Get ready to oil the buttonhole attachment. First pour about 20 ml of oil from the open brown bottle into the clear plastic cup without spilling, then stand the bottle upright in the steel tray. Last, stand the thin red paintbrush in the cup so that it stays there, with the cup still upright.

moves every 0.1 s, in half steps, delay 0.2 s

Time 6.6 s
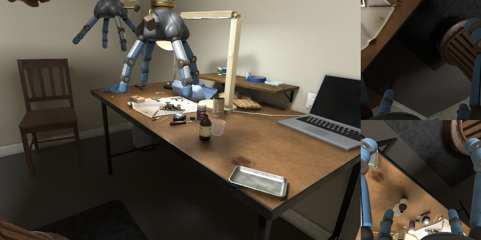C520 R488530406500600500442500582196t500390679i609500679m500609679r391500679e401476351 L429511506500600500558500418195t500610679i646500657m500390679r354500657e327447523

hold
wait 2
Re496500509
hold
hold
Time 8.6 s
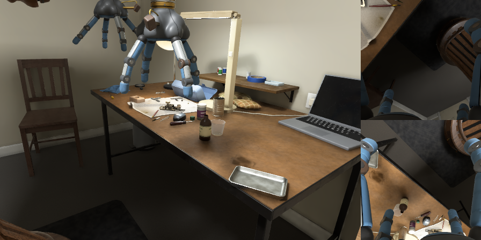C520 R488530406500600500442500582196t500390679i609500679m500609679r391500679e400476353 L429511506500600500558500418195t500610679i646500657m500390679r354500657e327447523

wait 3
R507500508503496501500t500504500i496500500m500496500r504500500 L506502506500496500500t500495500m500505500
R517498518507490500500t500510500i490500500m500490500r510500500 L514506517500490500500t500490500m500510500
R533496534513484502500t500512500i489500500m500489500r511500500e540496514 L529512534500482500500t500488500m500512500
R546496547517478506500t500510500i489500500m500489500r511500500 L541516548502474499500t500490500m500511500
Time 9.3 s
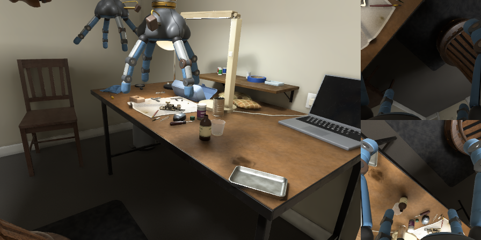C520 R490529408499600502439498579190t500395679i605500679m500605679r395500679e402476354 L431511508500600500561500421189t500604679i646500657m500396679r354500657e328447522

R565494564523468508500t500506500i489500500m500489500r511500500 L547516556502470499500t500493500m500511500e542494501
R581492576527460507500t500505500i489500500m500489500r511500500 L550518559502468499500t500495500m500511500e547488505
R581492571527462507500t500505500i489500500m500489500r511500500 L554520561502468499500t500495500m500511500e550488506
R566492561525470507500t500506500i489500500m500489500r511500500 L554520561501468497500t500494500m500511500e551486505
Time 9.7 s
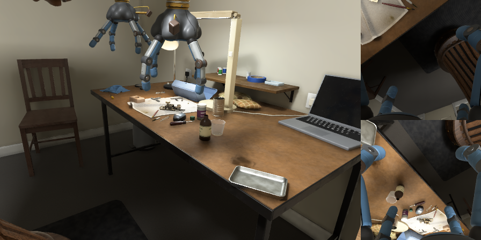C520 R501528420494599515426486565165t500406679i590500679m500590679r410500679e416473357 L441515520499600500577500436164t500593679i646500657m500410679r354500657e338446522

R556492560524472505500t500507500i489500500m500489500r511500500 L551516563501466497500t500493500m500511500e553482504
R554490561524472505500t500508500i489500500m500489500r511500500 L550516561502466496500t500492500m500511500e558480504
R554492561524472505500t500509500i489500500m500489500r511500500 L550518561503468498500t500492500m500512500e560478504
R557492562524472505500t500509500i489500500m500489500r511500500 L552516562503468498500t500492500m500512500e564474502
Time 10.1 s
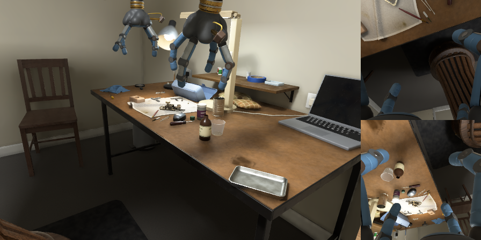C520 R514526434483595528414472543143t500415679i577500679m500577679r423500679e436467361 L453519534499600499591500458142t500585679i646500657m500423679r354500657e350442523

R558494564524472505500t500509500i488500500m500488500r512500500 L550516559501468497500t500492500m500512500e564470500
R557492562524472505500t500509500i488500500m500488500r512500500 L545516553501472497500t500492500m500512500e562470499
R548492555521476504500t500509500i488500500m500488500r512500500 L530510536503482498500t500492500m500512500
R541494548517480502500t500511500i494500500m500494500r506500500 L516504519503490498500t500491500m500512500
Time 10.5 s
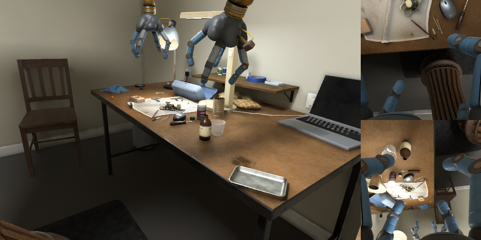C520 R527525448471588538409463518118t500426679i564500679m500564679r436500679e457454369 L464523547499600499598501480118t500575679i646500657m500437679r354500657e364436523

R531494542514482501500t500512500i496500500m500496500r504500500 L506500510502494496500t500489500m500513500
R522492534512486500500t500512500 L500500504t500488500m500513496
R513494522507492500500t500504499i491500498m500491498r509500498 Lt500488500m500513491
R505498509t500502500i499500500m500499500r501500500 L497502499500500500500t500487499m500511488
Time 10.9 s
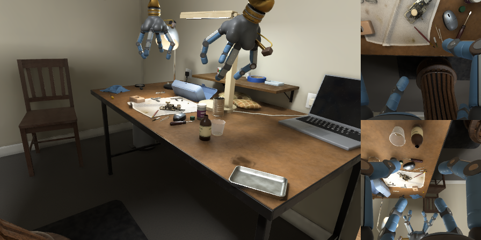C520 R535524457463582543409459500097t500440679i557500679m500557679r443500679e472439379 L467523550500600500599500486090t500562679i646500657m500452678r354500657e367435523

R499500503502500499500t500502500 Lt500487499m500511488
Lt500487494m500511492
L498500497t500488491m500511496
R496500498 Lt500490488m500510498
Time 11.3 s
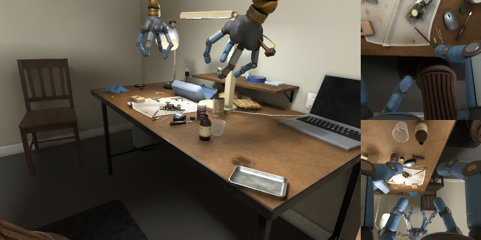C520 R536523459463582544409459498092t500444679i555500679m500555679r445500679e474436381 L467523550500600500599500486059t500546677i646500657m500467664r354500657e367435523

Lt500489489m500512499
Lt500490493m500511500
L496502498t500492497m500505500
Lt500495500m500504500
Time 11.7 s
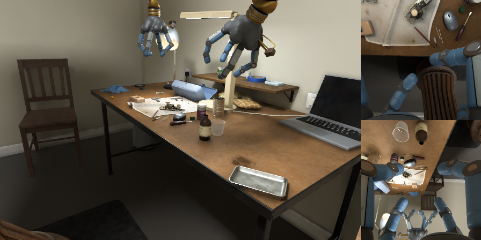C520 R536524459463582544409459499092t500444679i555500679m500555679r445500679e474436381 L467523550500600500599500486031t500531664i646500657m500480663r354500657e367435523

Lt500496500
Lt500496500
Lt500494500
Lt500494500
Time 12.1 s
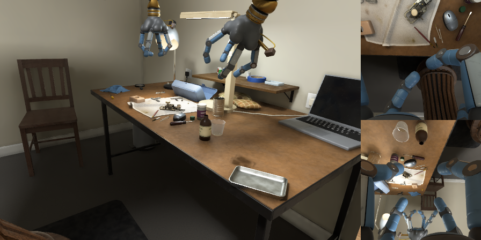C520 R536524459463582544409459499092t500444679i555500679m500555679r445500679e474436381 L467524550500600500599500486021t500525663i646500657m500484663r354500657e367435523

Lt500494500
Lt500497499
R497498499 L497498499t500498498i498500501m500504498r501500501
Re503506501 Lt500498500i499500500m500500499r501500500e505504504
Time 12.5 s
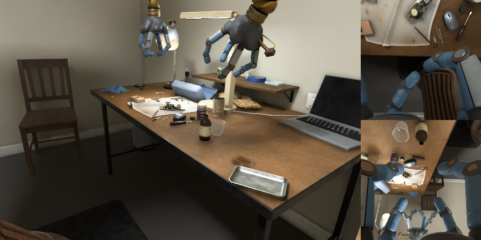C520 R536524459463582544409459499092t500444679i555500679m500555679r445500679e474436381 L467524550500600500599500486014t500518663i646500657m500484663r354500657e367435523

R496498498e501522497 Lm500499500e504512507
Re499532494 Li502500499m500498501r499500499e502518508
Re500534496 L499498498e503522510
Re501536497 Lr499500500e503526510
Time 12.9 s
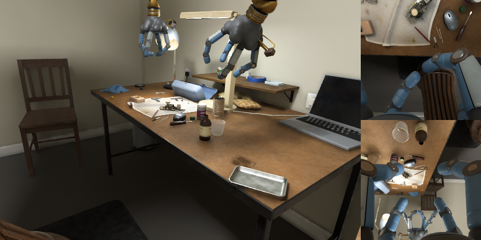C520 R536523459463582544409460499092t500444679i555500679m500556679r444500679e473442379 L467523550500600500599500486012t500516663i646500657m500484662r355500658e366438524

Re503536498 Le503526510
Re503534498 Le503524510
Re504530500 Le505522509
Re505522501 Le505518509
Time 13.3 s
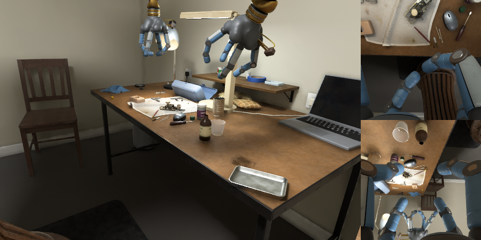C520 R536523459463582544409460499092t500444679i555500679m500556679r444500679e471452377 L467523550500600500599500486012t500516663i646500658m500484663r354500658e365445526

R497502499e506514503 L497502499e506512506
Re506506503 Le506506503
hold
hold
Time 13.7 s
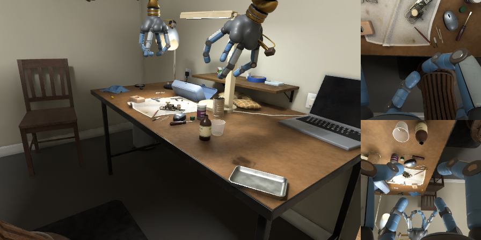C520 R536523459463582544409459499092t500444679i555500679m500556679r444500679e471457376 L467523550500600500599500486012t500516663i646500658m500484663r355500659e364448528

hold
hold
L499502498
R499508498e506502506 L499508498e507504500
R499520498e506514506 L497520499e507516500
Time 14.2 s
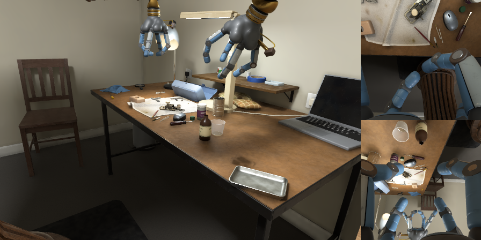C520 R536523459463582544409459499092t500444679i555500679m500556679r444500679e471457376 L467524550500600500599500486012t500516663i646500658m500484663r355500659e365448528

R497532499e505526504 L497534499e506530499
R497542499e505532504 L499542498e508536498
R499552498e506532506 L498552497e507540496
R499548498e506532506 L497548499e506538499
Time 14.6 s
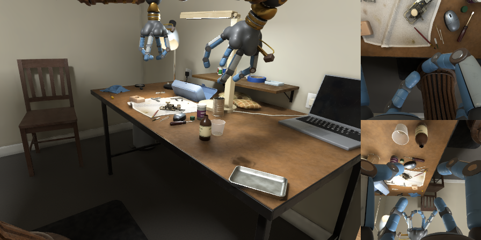C520 R536530459463582544409459499092t500444679i555500679m500556679r444500679e471463377 L467530550500600500599500486012t500516663i646500658m500484663r355500659e365455527

R496540498e505534504 L497540499e506536499
R496536498e504532502 L497538499e506534499
R497536499e505530504 L498536497e507534500
R499538498e506532506 L499538498e507534500
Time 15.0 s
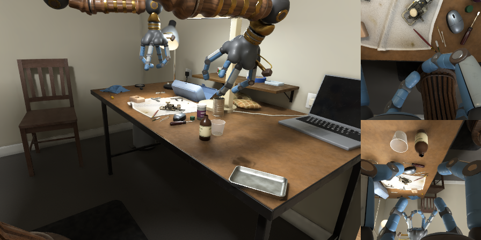C520 R536540459463582544409459499092t500444679i555500679m500556679r444500679e471472377 L467540550500600500599500486012t500516663i645500658m500484663r355500659e365464527

R499540498e505534504 L497540499e507536500
R497540499e505534504 L497540499e506538499
R497538499e505532504 L497538499e506536499
R497536499e505532504 L499536498e507534500
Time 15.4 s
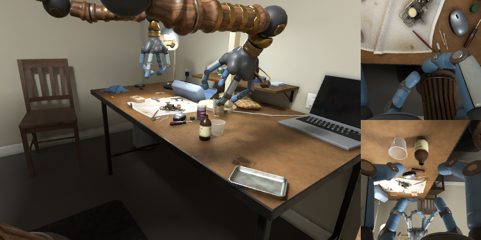C520 R536549459463582544409459499092t500444679i555500679m500556679r444500679e471480377 L467549550500600500599500486012t500516663i645500658m500484663r355500659e365472527

R498536497e505534504 L499538498e507534500
R498538497e505534504 L497538499e507536500
R499538498e506532503 L497536499e505536501
R497532499e505534501 L497532499e505534501
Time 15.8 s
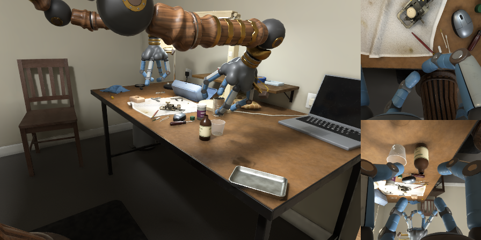C520 R536557459463582544409459499092t500444679i555500679m500556679r444500679e471489377 L467557550500600500599500486012t500516663i645500658m500484663r355500659e365481527

R497522499e504532502 L499524498e505528504
R497512499e505514504 L499512498e506514503
hold
R499500498
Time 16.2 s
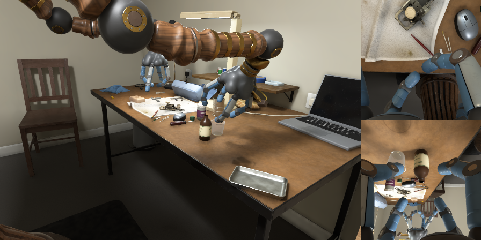C520 R536563459463582544409459499092t500444679i555500679m500556679r444500679e471496377 L467563550500600500599500486012t500516663i645500658m500484663r355500659e365487528

hold
hold
R493512504
R487524510
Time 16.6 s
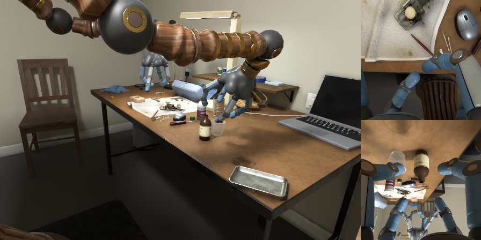C520 R536562459463582544409459499092t500444679i555500679m500556679r444500679e471496377 L467563550500600500599500486012t500516663i645500658m500484663r355500659e365487528

R480542517
R474556522
R473560525
R473554525499500498500
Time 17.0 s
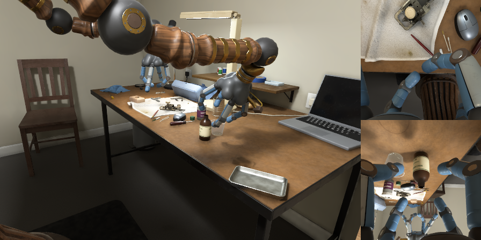C520 R532571463463582544409459498092t500444679i555500679m500556679r444500679e470497379 L467563550500600500599500486012t500516663i645500658m500484663r355500659e365487528

R476548523
R477542520
R485530513
R491518508
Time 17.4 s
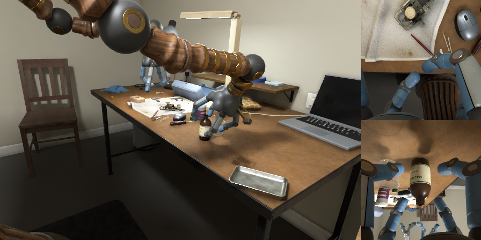C520 R527582468463582543409459498092t500444679i555500679m500556679r444500679e469496384 L467563550500600500599500486012t500516663i645500658m500484663r355500659e365487528

R496508505
hold
hold
R498500497
